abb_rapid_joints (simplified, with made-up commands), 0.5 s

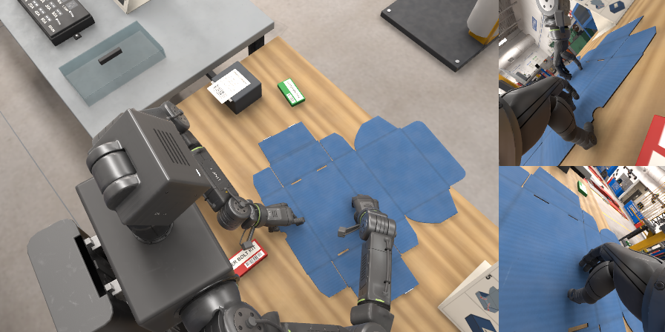R joints 45 29 -71 79 63 -41 -16, 522 -54 814, 1 1 -100, 53 85 1, 45, tips 12 11 104, 17 70 105, 3 66 105, -10 68 102, -23 70 92. L joints 25 36 -89 115 -28 -63 81, 342 18 807, 26 -11 -96, -89 36 -29, 31, tips 14 -9 91, 13 -69 91, 5 -37 62, -8 -34 56, -18 -33 50. Torso joints 801. Base. Camera 84 -303 2034, 19 40 -90, 86 -51 -4
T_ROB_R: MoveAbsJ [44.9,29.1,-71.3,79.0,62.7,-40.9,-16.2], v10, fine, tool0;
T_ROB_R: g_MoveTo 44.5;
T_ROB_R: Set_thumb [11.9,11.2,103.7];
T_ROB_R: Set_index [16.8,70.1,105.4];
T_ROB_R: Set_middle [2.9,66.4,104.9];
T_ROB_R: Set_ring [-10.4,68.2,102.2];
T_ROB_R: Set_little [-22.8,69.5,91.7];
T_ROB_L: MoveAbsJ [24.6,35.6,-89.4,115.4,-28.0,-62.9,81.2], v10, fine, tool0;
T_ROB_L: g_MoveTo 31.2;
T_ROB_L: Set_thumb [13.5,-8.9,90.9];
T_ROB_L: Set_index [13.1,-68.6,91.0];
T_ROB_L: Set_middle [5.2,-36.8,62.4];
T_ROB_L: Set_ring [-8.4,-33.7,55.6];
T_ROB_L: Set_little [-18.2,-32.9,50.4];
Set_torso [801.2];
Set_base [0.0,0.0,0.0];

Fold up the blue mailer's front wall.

T_ROB_R: MoveAbsJ [44.0,28.4,-71.7,77.0,63.4,-39.4,-18.0], v20, fine, tool0;
T_ROB_R: g_MoveTo 29.6;
T_ROB_R: Set_thumb [13.4,17.7,103.8];
T_ROB_R: Set_index [17.4,69.3,106.0];
T_ROB_R: Set_middle [2.9,65.6,104.9];
T_ROB_R: Set_ring [-10.4,68.0,102.2];
T_ROB_L: MoveAbsJ [23.6,36.3,-89.1,116.1,-33.9,-62.4,83.1], v20, fine, tool0;
T_ROB_L: g_MoveTo 29.2;
T_ROB_L: Set_thumb [12.5,-10.9,90.9];
T_ROB_L: Set_index [12.8,-67.9,91.2];
T_ROB_L: Set_middle [5.0,-36.8,63.0];
T_ROB_L: Set_ring [-8.5,-34.0,56.1];
T_ROB_L: Set_little [-18.1,-32.9,50.4];
Set_torso [800.1];
Set_base [0.0,0.1,0.0];
